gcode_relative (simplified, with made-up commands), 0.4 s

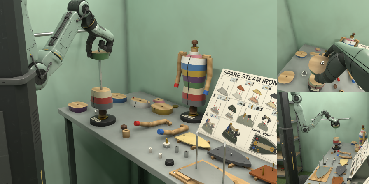R 523 -229 335, 34 21 -92, 50 -87 -1, 49, tips 20 10 149, 19 101 150, 8 54 76, -13 51 67. Base. Camera -1074 -469 598, 96 4 -27, 4 -100 -2

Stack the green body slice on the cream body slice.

G91 G1 X0.4 Y-0.3 Z-76.3 A-0.3 B-0.1 C1.1 S34.0
